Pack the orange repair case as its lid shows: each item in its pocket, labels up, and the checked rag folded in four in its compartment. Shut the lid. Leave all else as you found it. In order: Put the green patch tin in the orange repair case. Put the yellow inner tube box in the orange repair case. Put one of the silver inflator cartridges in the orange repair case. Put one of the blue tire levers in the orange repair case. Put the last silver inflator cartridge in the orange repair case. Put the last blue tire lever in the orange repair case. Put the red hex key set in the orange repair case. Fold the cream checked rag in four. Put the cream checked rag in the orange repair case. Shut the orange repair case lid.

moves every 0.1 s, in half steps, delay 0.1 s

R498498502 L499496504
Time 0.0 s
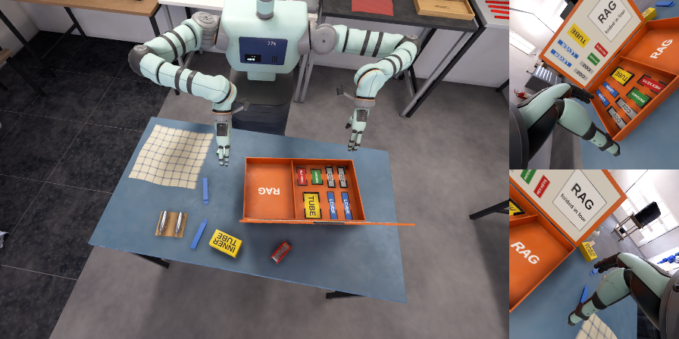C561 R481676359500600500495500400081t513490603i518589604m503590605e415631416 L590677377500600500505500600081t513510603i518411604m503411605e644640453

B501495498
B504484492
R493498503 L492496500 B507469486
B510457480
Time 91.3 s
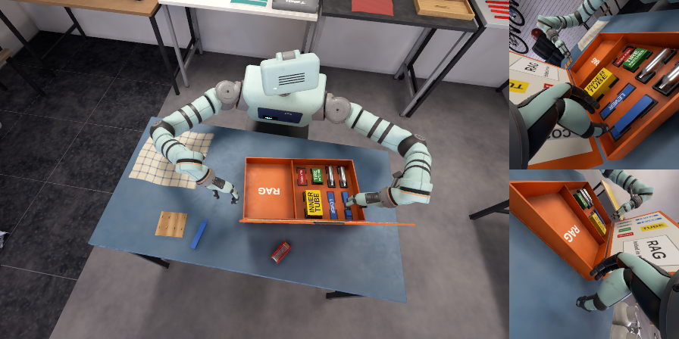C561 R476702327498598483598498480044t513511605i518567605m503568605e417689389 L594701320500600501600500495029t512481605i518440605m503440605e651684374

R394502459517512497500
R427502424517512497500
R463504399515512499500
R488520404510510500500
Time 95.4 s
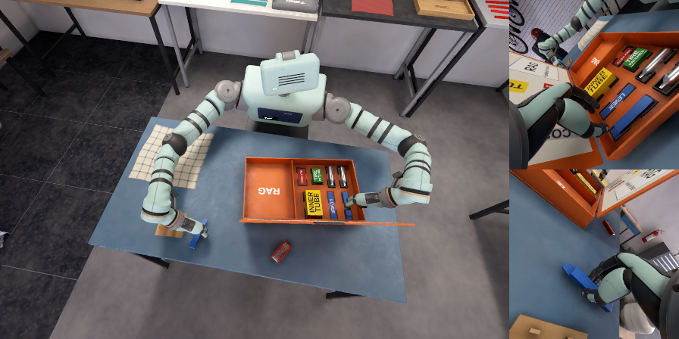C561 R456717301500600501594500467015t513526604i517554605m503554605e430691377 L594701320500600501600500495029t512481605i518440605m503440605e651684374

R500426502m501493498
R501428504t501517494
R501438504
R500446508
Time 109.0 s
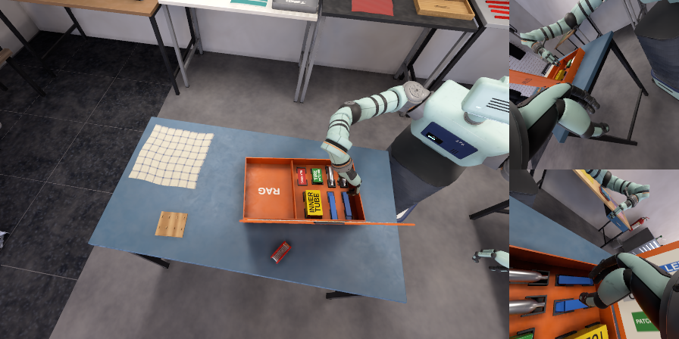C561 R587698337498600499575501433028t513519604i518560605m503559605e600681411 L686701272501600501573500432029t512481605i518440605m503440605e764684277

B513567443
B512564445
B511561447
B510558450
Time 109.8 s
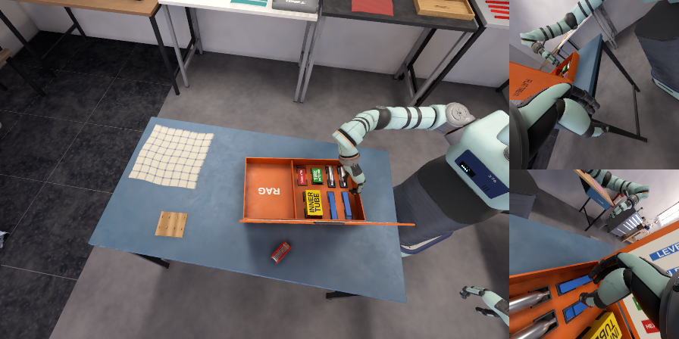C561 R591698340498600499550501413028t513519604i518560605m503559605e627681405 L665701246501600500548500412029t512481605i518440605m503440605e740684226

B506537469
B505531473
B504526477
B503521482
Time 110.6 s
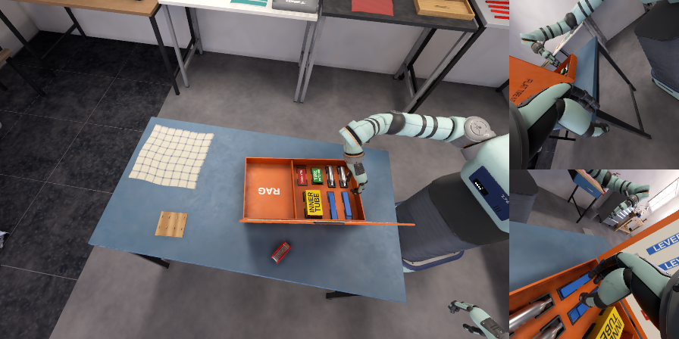C561 R593698340498600500537501407028t513519604i518560605m503559605e638681400 L653701237501600500535500406029t512481605i518440605m503440605e725684206

B501508493
B502514488
B503520482
B504525477
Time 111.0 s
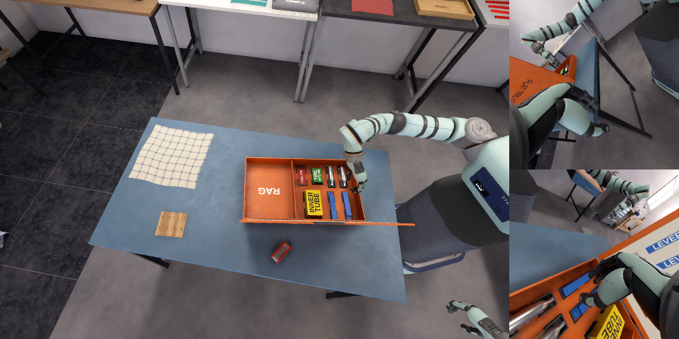C561 R594698341498600499535500406028t513519604i518560605m503559605e640681399 L651701237501600500533499406029t512481605i518440605m503440605e722684203

B505531472
B506536468
B507541463
B508546459
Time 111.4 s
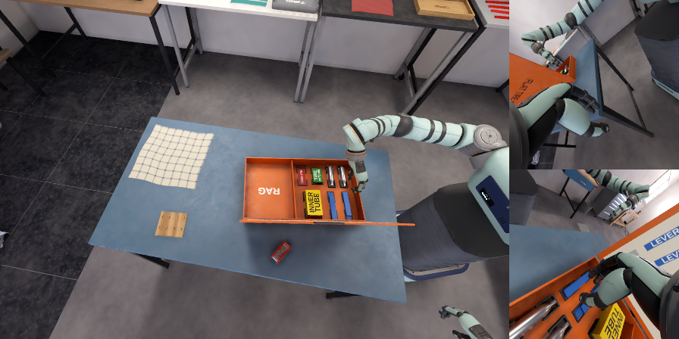C561 R595698342498600500527500404028t513519604i518560605m503559605e646681395 L643701233501600500525500403029t512481605i518440605m503440605e711684194

B508551455
B509555451
B511558448
B512561445
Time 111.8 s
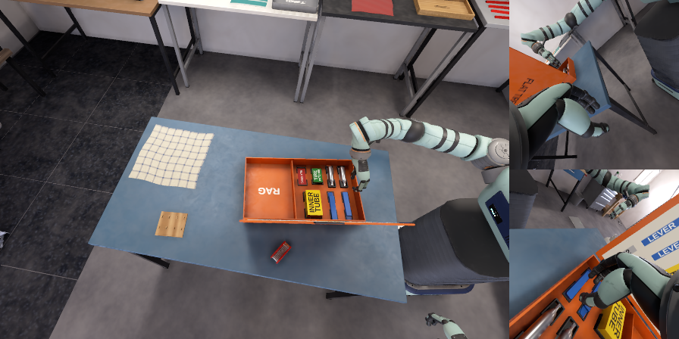C561 R597698342498600500513500401028t513519604i518560605m503559605e655681389 L630701228501600500512500401029t512481605i518440605m503440605e692684180

B512564442
B512567440
B513569439
B513570438
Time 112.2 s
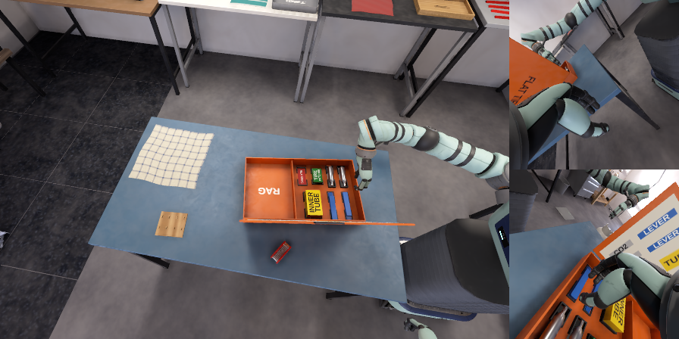C561 R600698343498600500496500400028t513519604i518560605m503559605e665681379 L612701225501600500494500400029t512481605i518440605m503440605e665684167

B514571436
B514571435
B514571436
B514571437
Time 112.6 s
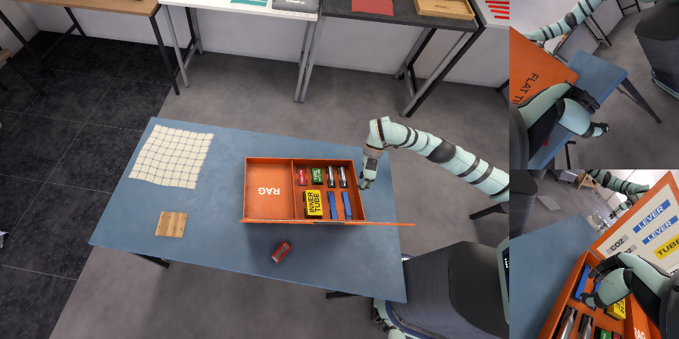C561 R603698343498600501476501403028t513519604i518560605m503559605e674681366 L592701225501600500475500403029t512481605i518440605m503440605e633684158

B513570438
B513568439
B513566440
B512564442
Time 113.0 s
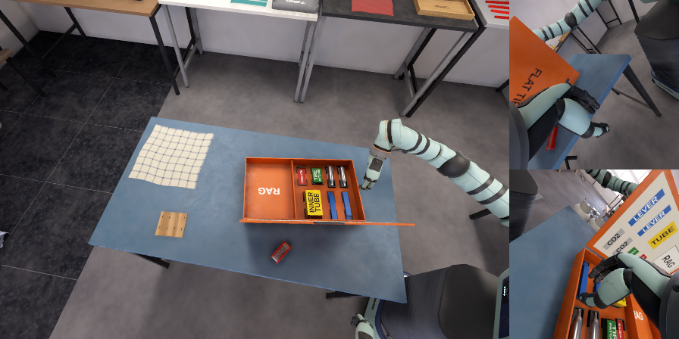C561 R606698342498600501458501409028t513519604i518560605m503559605e680681351 L573701228501600499457500410029t512481605i518440605m503440605e600684155

B511561445
B511558448
B510554452
B508550455
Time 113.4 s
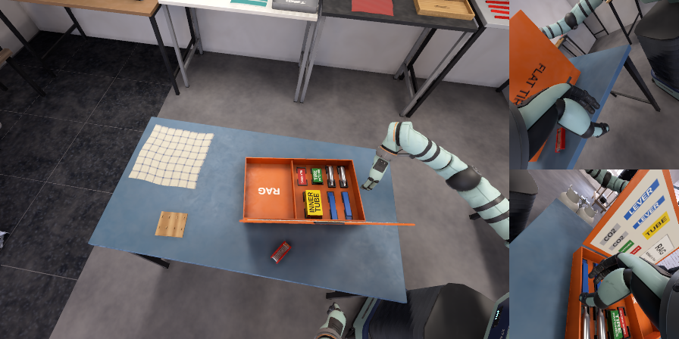C561 R609698342499600502443501418028t513519604i518560605m503559605e683681338 L557701235501600499442500419029t512481605i518440605m503440605e571684158

B508546459
B507541464
B506536468
B505531472
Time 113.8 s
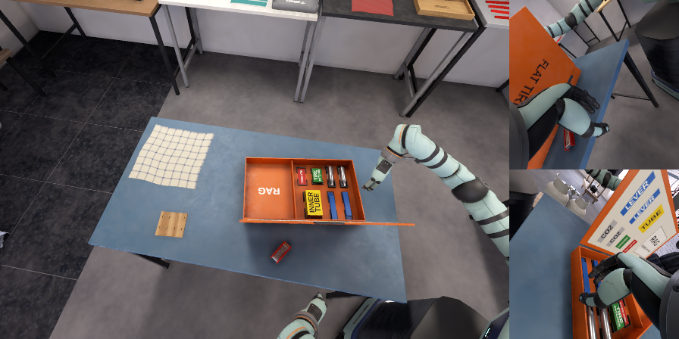C561 R611698341499600502433501425028t513519604i518560605m503559605e684681327 L545701242501600499432500427029t512481605i518440605m503440605e550684164

B504525477
B503519483
B502513488
B501508493
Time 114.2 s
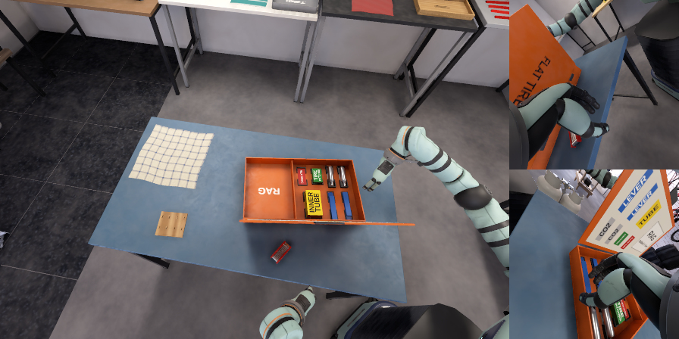C561 R612698340499600502428501430028t513519604i518560605m503559605e684681322 L539701246501600499427500432029t512481605i518440605m503440605e538684168

hold
hold
hold
hold
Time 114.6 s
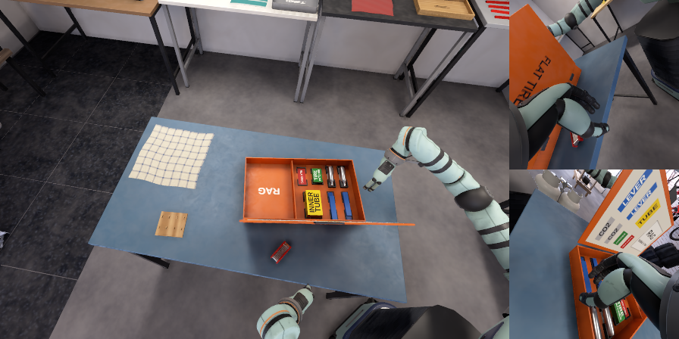C561 R612698340499600502427501431028t513519604i518560605m503559605e684681321 L538701247501600499426500433029t512481605i518440605m503440605e536684169

hold
R524492492500508502500t500495500i500505500m500506500 L497498518t500504500i500496500m500496500
R549486487500516502500t500492500i500508500m500508500 L492500541500498500500t500510500i500490500m500491500
R570482485498524502500 L487500565500494502500t500515500i500486500m500486500
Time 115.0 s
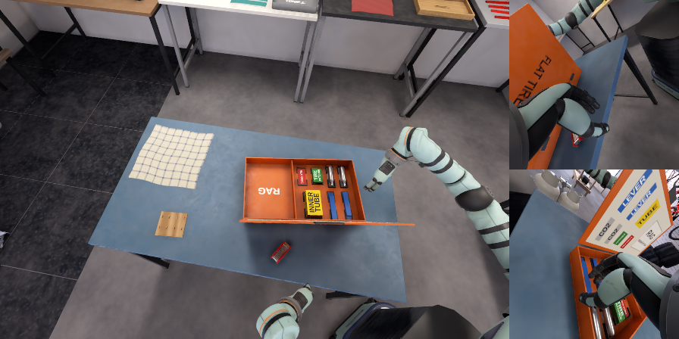C561 R614698340499600502426500433030t512518604i518561605m503560605e687682321 L538701249501600499426500433030t512482605i518439605m503439605e536685171

R582480479497528504500 L482500582502494502500t500518500i500483500m500483500
R586478476497530504500 L477502597502494502500t501518499i500482500m500482500
R588478477495530503500 L476508603502492502500t501516498i500485499m500484500
R588476479495530503500 L480520592504492503500
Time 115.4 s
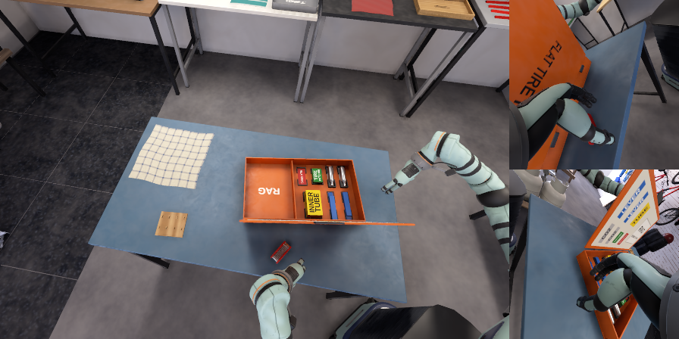C561 R630694336497600502414498449044t512511604i518568605m503567605e709684324 L533702266501600499429500430068t512501605i518419606m503420606e536687189

R588476477495530503500 L486532573t500505499
R588476477496530501500 L493534546
R588476477496530501500 L498532522502498502500
R588476477495530503500 L500518508
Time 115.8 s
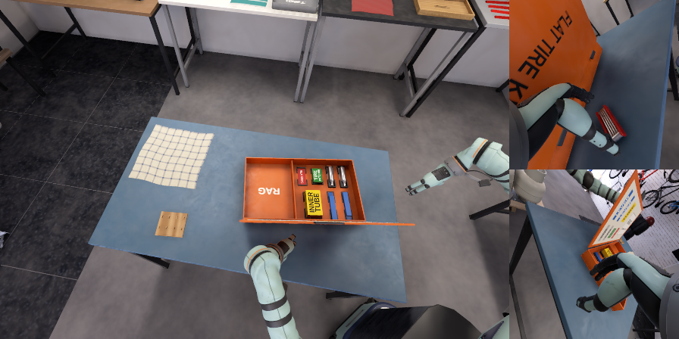C561 R648690331494600501405495471044t513511604i518568605m503567605e733680318 L530709282501600499431500428081t513511603i518411604m503410606e540689205

R588478477495530503500
R587478474496530501500
R580478475498528500500e564362364
R565480478500524500500e538420399
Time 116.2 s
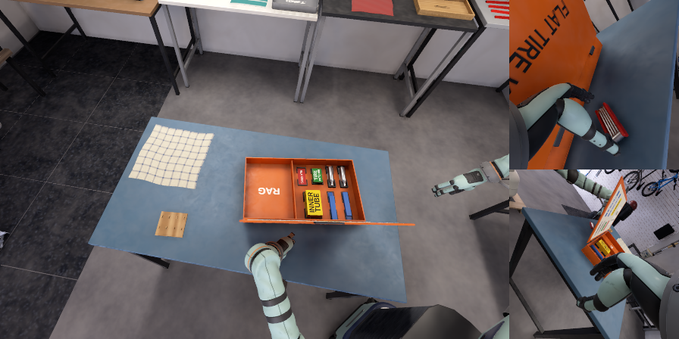C561 R667686327492600500401492493044t513511604i518568605m503567605e757662298 L530711284500600500431500427081t513511603i518411604m503410606e541691206

R550486485497518504500e529484447
R527494495e514504482 L500500500
hold
R502498498500500498500
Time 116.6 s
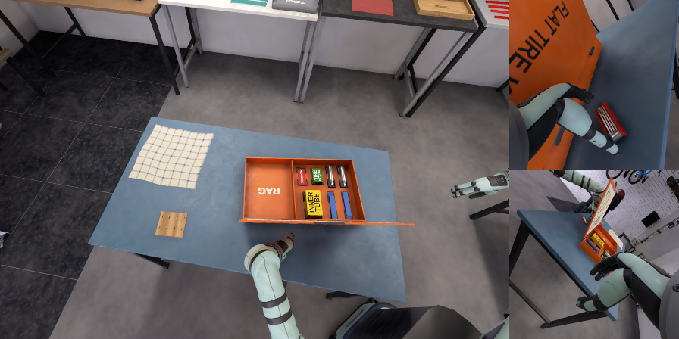C561 R677683324490600500401490507044t513511604i518568605m503567605e763651282 L529712284500600500432500427081t513511603i518411604m503410606e541691206

hold
hold
hold
R500498498 L500496498
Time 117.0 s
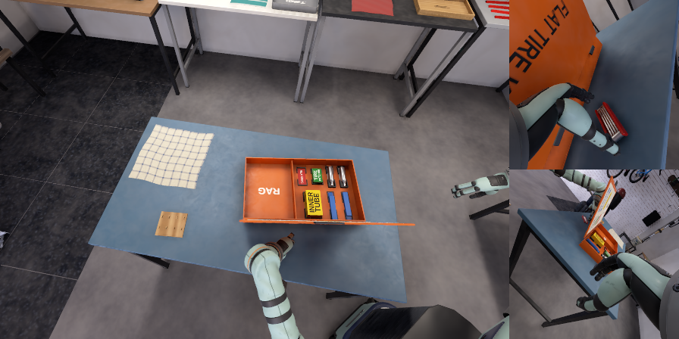C561 R678683324491600500401491507044t513511604i518568605m503567605e763651281 L529711284500600500432500427081t513511603i518411604m503410606e541691206

R498498498 L501496496
L501496496
hold
hold
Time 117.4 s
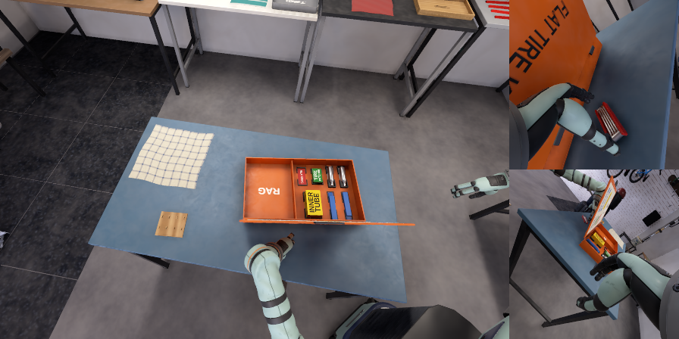C561 R677683324491600500401491507044t513511604i518568605m503567605e763651282 L529711284500600500432500427081t513511603i518411604m503410606e541691206

hold
L502512498
L502528500
R500496498 L502532500
L504526501
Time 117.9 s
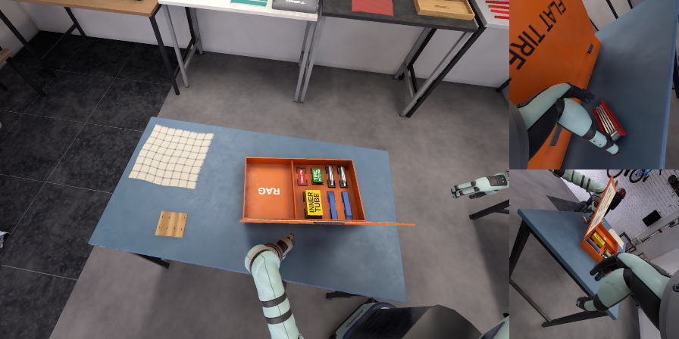C561 R677683324491600500401491507044t513511604i518568605m503567605e763651282 L529715284500600500431500427081t513511603i518411604m503410606e541693206

L504514501
hold
hold
L501496496t500498501i500503501m500503500
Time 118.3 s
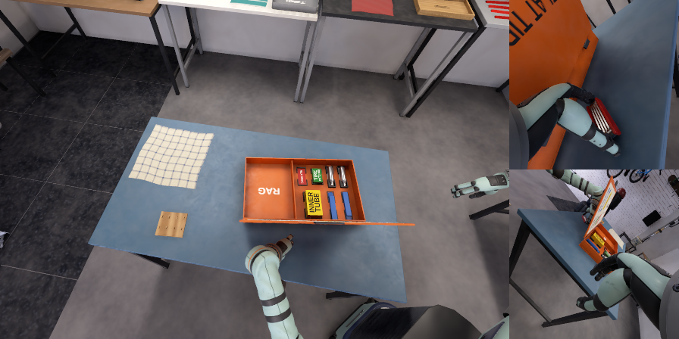C561 R677683324491600500401491507044t513511604i518568605m503567605e763651282 L530719284500600500432500427081t513511603i518411604m503410606e541695206

Lt500495501i500505501m500505500
hold
Lt500495501i500505500m500504500
Li500505500m500504500
Lt500497500i500503500m500504500
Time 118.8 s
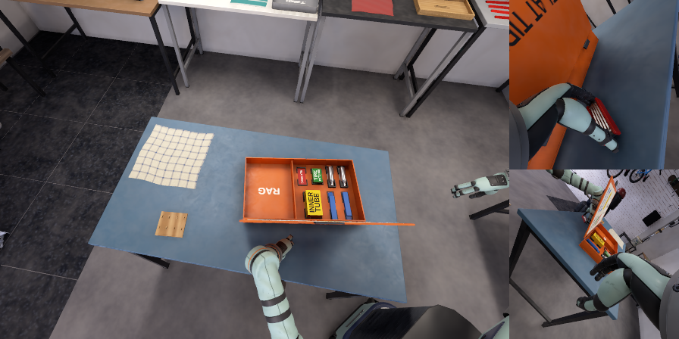C561 R677683324491600500401491507044t513511604i518568605m503567605e763651282 L530719284500600500432500427077t513506604i518417605m503416605e541695206

Lt500502500i500499500m500504500
Lm500500499
Lt500494501i500506501m500501500
Lt500485503i500512501m500504500
L500494498t500478503i499515501m500507501
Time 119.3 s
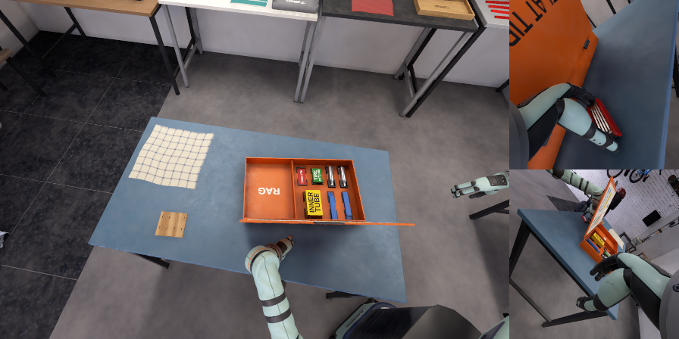C561 R677683324491600500401491507044t513511604i518568605m503567605e763651282 L530719284500600500432500427076t513507604i518418605m503418605e541695206

L501476496
L501454494m500506500
L502436482i500514501
L503426472
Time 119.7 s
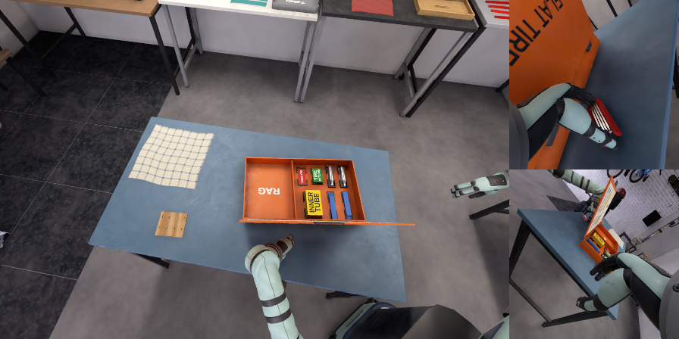C561 R677683324491600500401491507044t513511604i518568605m503567605e763651282 L529714284500600500432500427071t513504605i517420606m503419606e541692206

L502428470
L501442476
L501466486
hold
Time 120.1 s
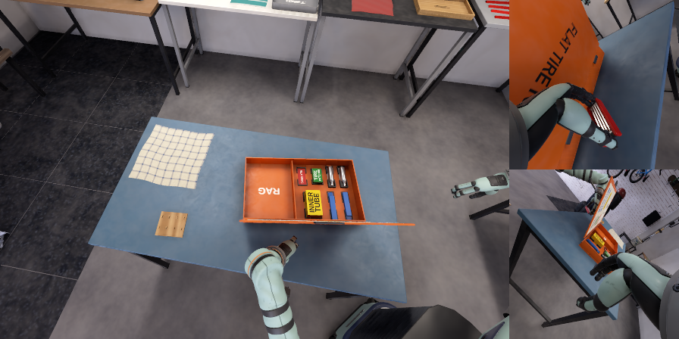C561 R677683324491600500401491507044t513511604i518568605m503567605e763651282 L530700279500600500432500427071t513504605i518420606m503420606e539685203

L500496498
hold
hold
L503496496 B500498501
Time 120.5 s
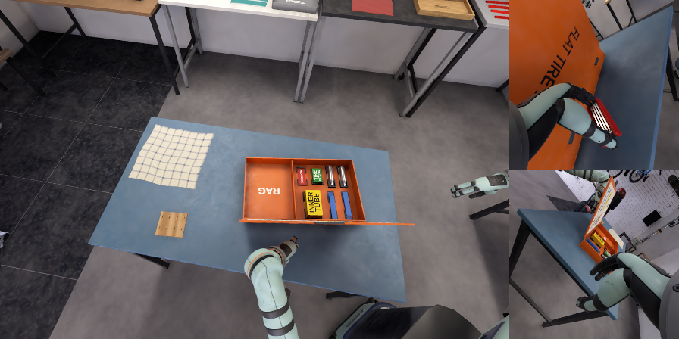C561 R677683324491600500401491507044t513511604i518568605m503567605e763651282 L529699278500600500432500427071t513504605i518420606m503420606e539684203

B500495504
B499492506
B499488509
B499484511
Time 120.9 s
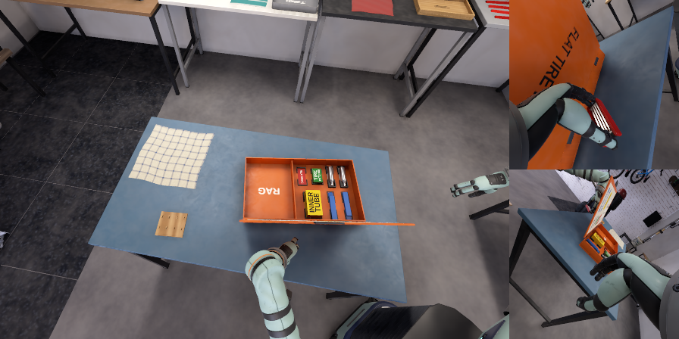C561 R677683325491600500401491505044t513511604i518568605m503567605e764651284 L530699277500600500433500426071t513504605i518420606m503420606e541684202

B499481514
B498477517
Lt502481502 B498473519
B498470521
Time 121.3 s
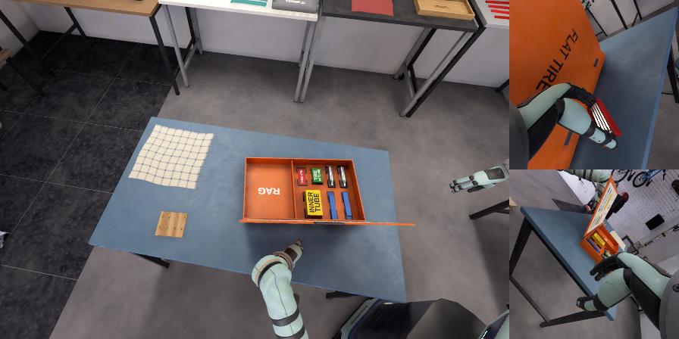C561 R678683330491600500400491501044t513511604i518568605m503567605e767651292 L534699275500600500436500423071t513504605i518420606m503420606e547684201

B498468524
B498464527
B498461529
L502496500500500502500 B497458530
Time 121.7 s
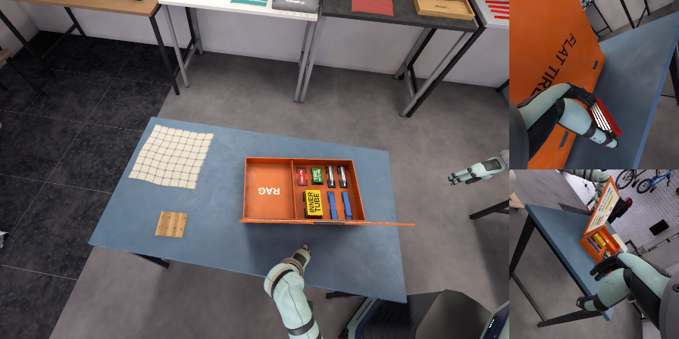C561 R680683337491600499401491493044t513511604i518568605m503567605e770651306 L540699272500600500442500418071t514504605i518420606m503420605e558684199

B497455532
B498451535
L504496499t499481502 B498449537
B497447539
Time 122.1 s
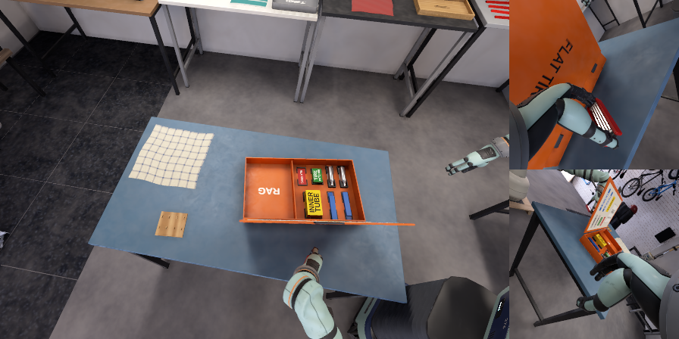C561 R681683348491600498402491483044t513511604i518568605m503567605e774651325 L548699269500600500451500413071t514504605i518420606m503420605e574684198

B497444541
B497441543
B497439544
B497438545
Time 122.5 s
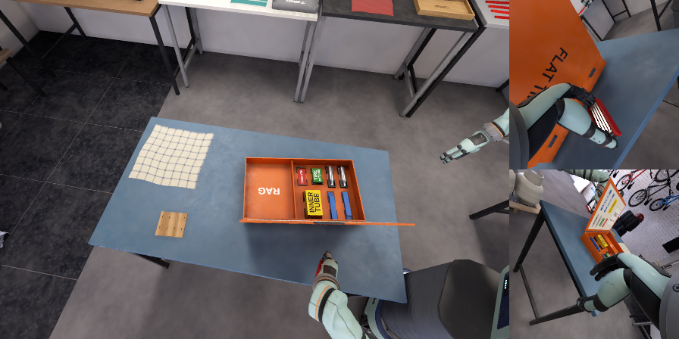C561 R681683361492600497405491470044t513511604i518568605m503567605e776651350 L560699265500600500462500407071t513504605i518420606m503420605e593684198

B498436547
B498434548
B497432549
B497430550
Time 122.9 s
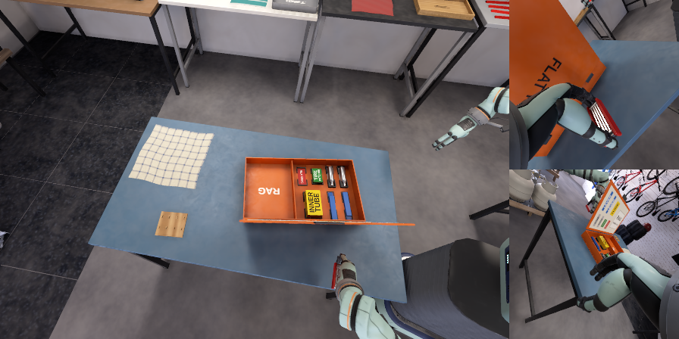C561 R678683376492600496410491457044t513511604i518568605m503567605e774651378 L572699264500600500476500403071t513504605i518420606m503420605e615684202

B497429552
B497428553
B498427553
B498426553
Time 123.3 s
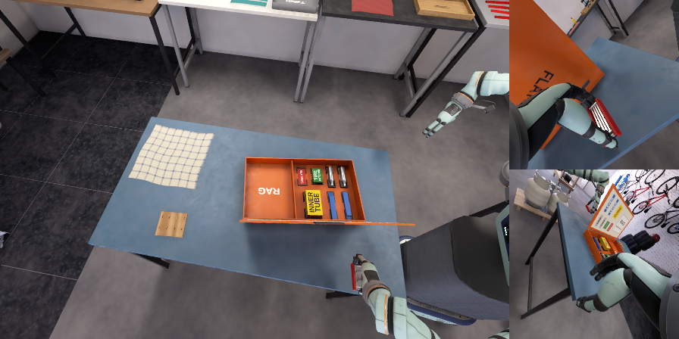C561 R673683392493600495418491443044t513511604i518568605m503567605e768651409 L587699264500600500492500400071t513504605i518420606m503420605e638684210

B497426554
B497425555
B498425555
B498425554
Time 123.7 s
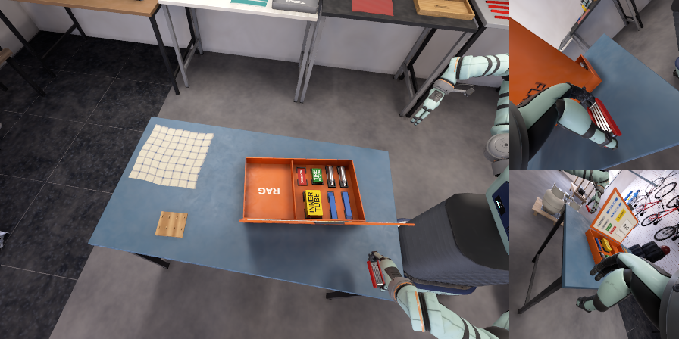C561 R665683407494600494429491430044t513511604i518568605m503567605e756651440 L601699267500600500509500400071t513504605i518420606m503420605e661684222

B497425554
B497425555
B497425554
B497425554
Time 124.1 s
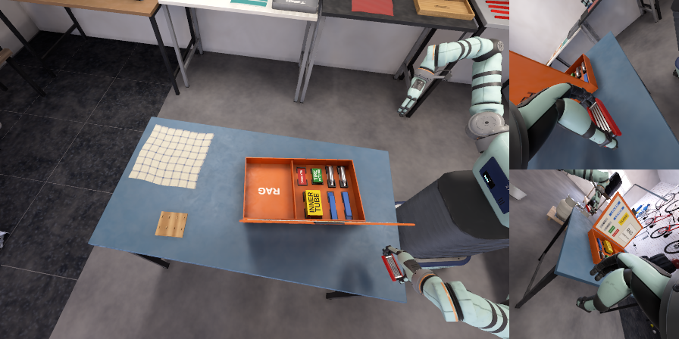C561 R655683421495600493442491419044t513511604i518568605m503567605e738651468 L615699272500600500525500403071t513504605i518420606m503420605e682684238

B498427554
B498428553
B497428552
B497430551
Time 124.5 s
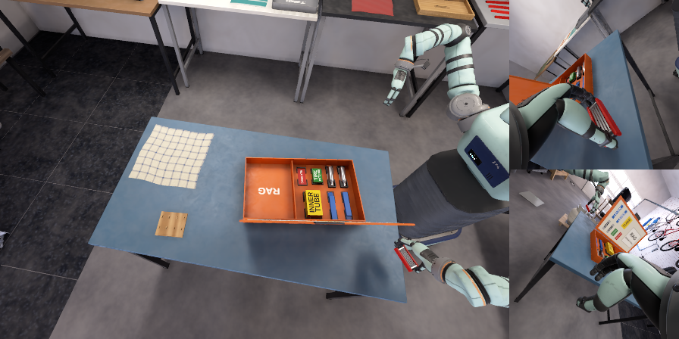C561 R642683433496600492456491411044t513511604i518568605m503567605e717651493 L628699279500600500541500409071t513504605i518420606m503420605e699684256

B497431550
B497432549
B498434548
B498437546
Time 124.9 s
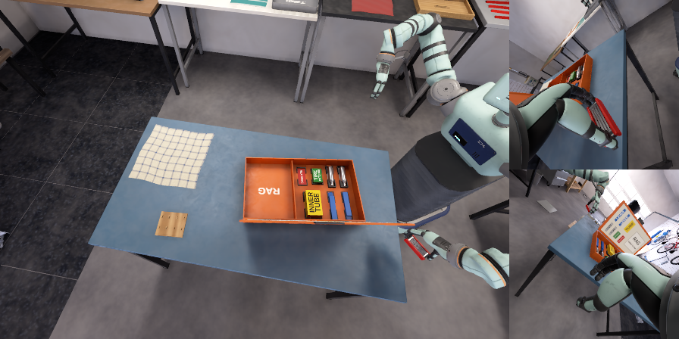C561 R629683442497600491470491405044t513511604i518568605m503567605e694651513 L639699288500600499554500416071t513504605i518420606m503420605e713684276

B497438545
B497440543
Lt501481502 B498443541
B498446540
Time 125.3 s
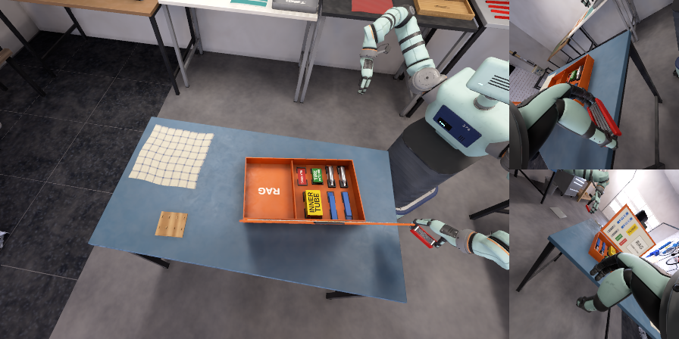C561 R617683448499600491483491402044t513511604i518568605m503567605e670651528 L647699297500600499565500424071t513504605i518420606m503420605e722684296

B497448538
B497450536
B498453534
B498456532
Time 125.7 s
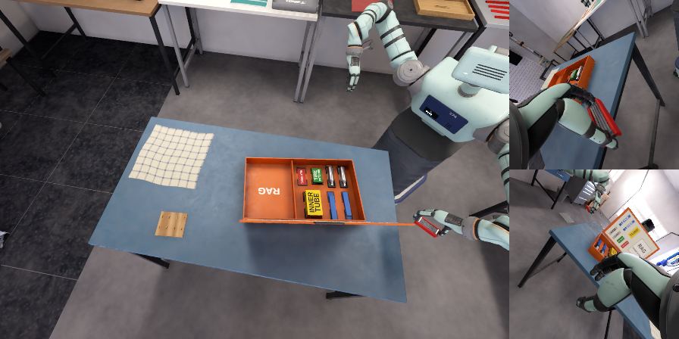C561 R605683452500600491494491401044t513511604i518568605m503567605e649651537 L652699305500600499574500432071t513504605i518420606m503420605e727684313

B497459530
B497462528
B498465525
B499469523
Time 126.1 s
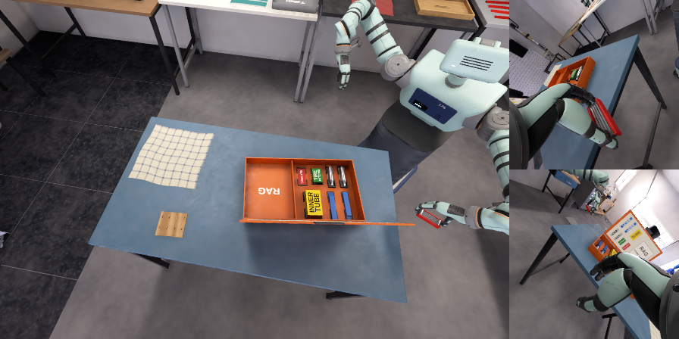C561 R596683454501600491503491400044t513511604i518568605m503567605e631651543 L656699312500600499579499439071t513504605i518420606m503420605e730684327

B498472521
B498475518
B499479515
B499482513
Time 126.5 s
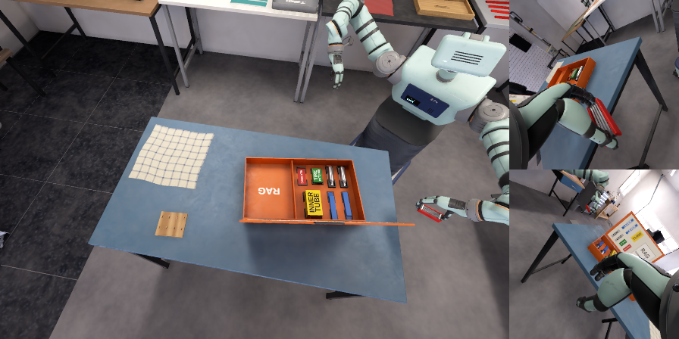C561 R590683455501600491509491401044t513511604i518568605m503567605e619651546 L659699317500600499583499444071t513504605i518420606m503420605e732684337

B499486511
B499489508
B499493505
B500496502
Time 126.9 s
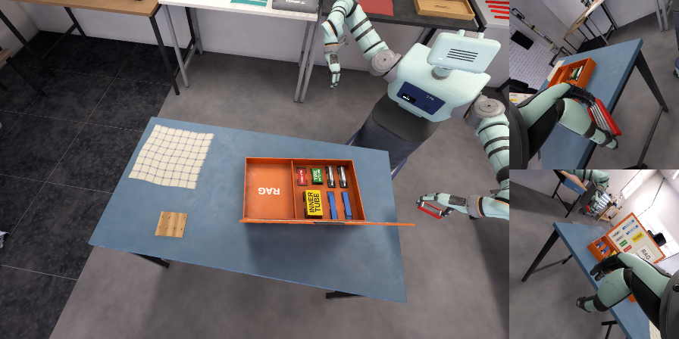C561 R587683455501600491512491401044t513511604i518568605m503567605e612651548 L660699319500600499585500447071t513504605i518420606m503420605e732684342

B501498501
B502496501
B503493502
B505489504
